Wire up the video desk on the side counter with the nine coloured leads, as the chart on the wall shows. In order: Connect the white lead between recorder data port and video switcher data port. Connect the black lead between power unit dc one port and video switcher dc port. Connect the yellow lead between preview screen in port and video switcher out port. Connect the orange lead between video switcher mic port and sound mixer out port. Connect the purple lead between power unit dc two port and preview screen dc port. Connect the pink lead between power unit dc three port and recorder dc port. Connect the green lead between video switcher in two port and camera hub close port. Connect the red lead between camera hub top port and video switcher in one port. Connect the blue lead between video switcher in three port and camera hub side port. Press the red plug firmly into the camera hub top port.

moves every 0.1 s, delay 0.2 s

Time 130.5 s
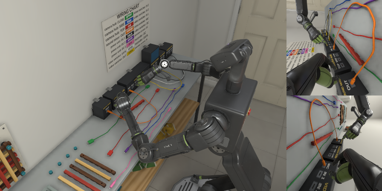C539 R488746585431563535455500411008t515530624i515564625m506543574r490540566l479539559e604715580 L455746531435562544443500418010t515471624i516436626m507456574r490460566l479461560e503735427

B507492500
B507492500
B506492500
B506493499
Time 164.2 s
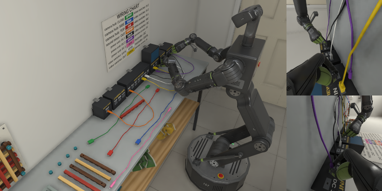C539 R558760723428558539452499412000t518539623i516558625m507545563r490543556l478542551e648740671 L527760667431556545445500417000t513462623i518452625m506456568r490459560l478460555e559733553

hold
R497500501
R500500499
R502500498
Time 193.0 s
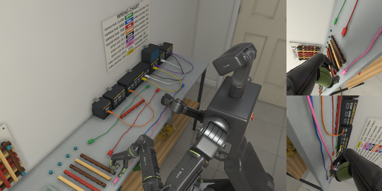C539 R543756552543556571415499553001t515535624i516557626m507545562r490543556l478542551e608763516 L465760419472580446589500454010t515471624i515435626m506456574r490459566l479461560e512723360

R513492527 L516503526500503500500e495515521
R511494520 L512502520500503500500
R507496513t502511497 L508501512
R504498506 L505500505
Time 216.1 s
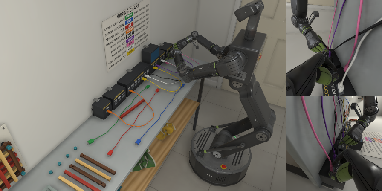C539 R564760731430561537452499412010t515529624i515564625m506544573r490541565l478540558e660744687 L545761696436562544443500418005t514468624i516438626m506457572r490459562l479461557e570727581

R506489495m500499501r500499501 L505508498502500503500r500500502
R513481491l500499501 L502514499503501505500
R521476487m500500501 L500516499503501505500r500500502
R527475483499500500500 L500515498r500501501l500500501
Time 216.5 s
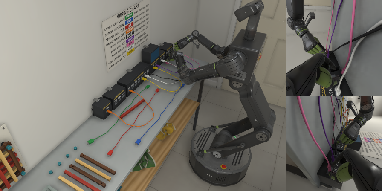C539 R566757730430561538452499412010t515529624i515564625m506544574r490540566l479540559e661745687 L547764695434560546443500418011t514472624i515435626m506457574r490459564l479461559e571730580

R526478483 L500511498501500501500t501499500
R518484488 L500507499r500501501
R509490493 L500504499501500500500t501499501i500501500
R503495497 Lt501499501
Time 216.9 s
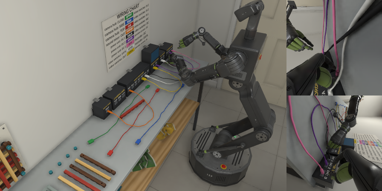C539 R577747724430561538452499412010t515529624i515564625m506544574r490540566l479539560e671748686 L547771695432556548442500418010t514471624i515434626m506457574r490460566l479461560e574733580

hold
Li500501499
Lt502499500
Li500502500
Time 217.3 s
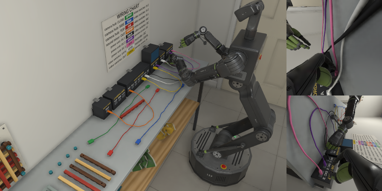C539 R578746723430561537452499412010t515529624i515564625m506544574r490540566l479539560e671748687 L547771696432556548442500418009t514470625i515435626m506457574r490460566l479461560e574733580

Li500501500
Lt501493499i500504500
L499500497i501505500
L498500496t501494500
Lt501496500i501505500
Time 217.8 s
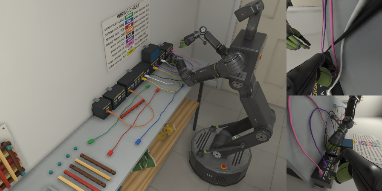C539 R578746723430561537452499412010t515529624i515564625m506544574r490540566l479539560e671748687 L547771696432556548442500418006t514468625i515438625m506457574r490460566l479461560e574733579

Lt500496500i500507499
Lt500498499i500504499
Lt501488496i502514495m500500498r500500498l500499498
Lt503479492i504522491m500500497r500500497l501500497
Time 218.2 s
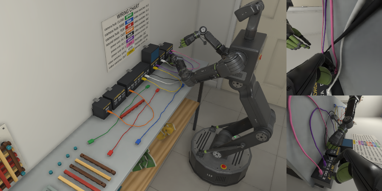C539 R578746723430561537452499412010t515529624i515564625m506544574r490540566l479539560e671748687 L547771695432556548442501418001t514464625i515440626m506457574r490460566l479461560e574733579

Lt503475490i505526489
Lm500500497r500500497l501499497
Lm500500497r500500497l501500497
L500499498m500500497
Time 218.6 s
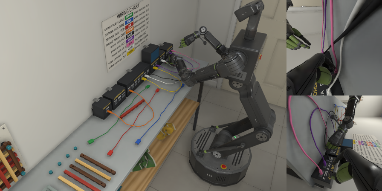C539 R578746723430561537452499412010t515529624i515564625m506544574r490540566l479539560e671748687 L547771695432555548442501418000t514462624i516441626m506456572r491460563l479461557e574733579

L501497497m500500497r500500497l500500498
L502492497m500500497l500500498
L505483496t503484494i503517493m500500497r499500497l500500498
L507476495500499500500t502489496i502512496m500500497r499499497l500499498
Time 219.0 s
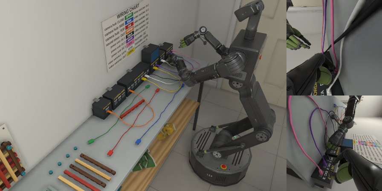C539 R578746723430561537452499412010t515529624i515564625m506544574r490540566l479539560e671748687 L547770695432556548443500418000t514462624i516442626m506456568r491460560l479461554e573734578

L508473495499499499500m500500497
L507474496499498499500m500500497
L503481498499498499500m500499498r500498499l500499499
L501491500499498498500
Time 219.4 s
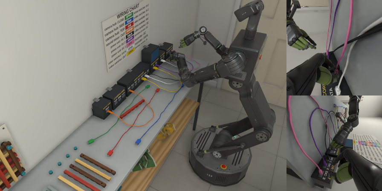C539 R578746723430561537452499412010t515529624i515564625m506544574r490540566l479539560e671748687 L550761693432557547443500418000t514463624i516442626m507456565r490459557l479460552e571733577

L498498501
L497501501
hold
L500499499
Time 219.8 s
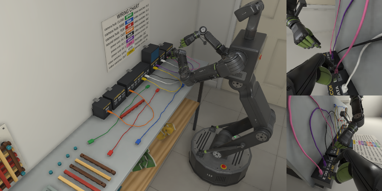C539 R578746723430561537452499412010t515529624i515564625m506544574r490540566l479539560e671748687 L550758693432559544445500416000t514463624i516441626m507455563r490458556l478459551e571732578

hold
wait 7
L499501500500499500500t502487496i503514495r500499499l500499500
L496503501t502486496
L494504501
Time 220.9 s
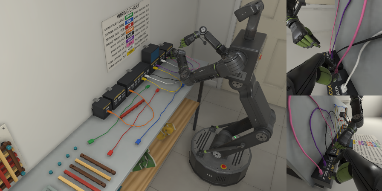C539 R578746723430561537452499412010t515529624i515564625m506544574r490540566l479539560e671748687 L549758694432558544446500416000t514463624i516442626m507455563r490458556l478459551e571732578

L493504502500500500500
L494503502
L495500502
L496499501
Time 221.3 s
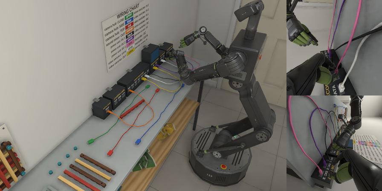C539 R578746723430561537452499412010t515529624i515564625m506544574r490540566l479539560e671748687 L546761695432559543446500416000t515463625i517441626m507455563r490457556l478458551e572730580

L498499500
L499499500
L498498500
Lt502485494i501516494
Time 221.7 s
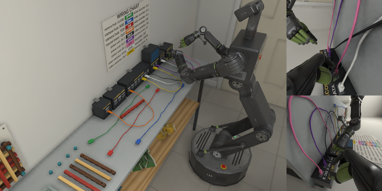C539 R578746723430561537452499412010t515529624i515564625m506544574r490540566l479539560e671748687 L545761696432559543446500416000t515463625i517441626m507455563r490457556l478458551e572730581

L497499500t503482493i502518493
L496499500t503479492i503521491
Lt502482494i503518493m500500499
L498499500t501480492i501521491
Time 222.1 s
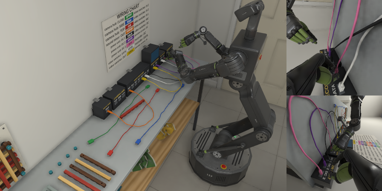C539 R578746723430561537452499412010t515529624i515564625m506544574r490540566l479539560e671748687 L544761696432559543446500416000t517463624i519442626m507455563r490457556l478458551e571729582

Lt502477491i497524489
L499499500t503475489i498526487
L501499500500500499500t506472487i495526486
Lt509471487i502526487
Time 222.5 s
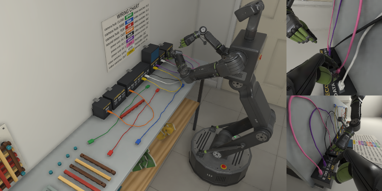C539 R578746723430561537452499412010t515529624i515564625m506544574r490540566l479539560e671748687 L544761696432559543446500416000t512462624i519443626m507455562r490457556l478458551e571729582

Lt510471487i504525488
hold
L498498499
hold
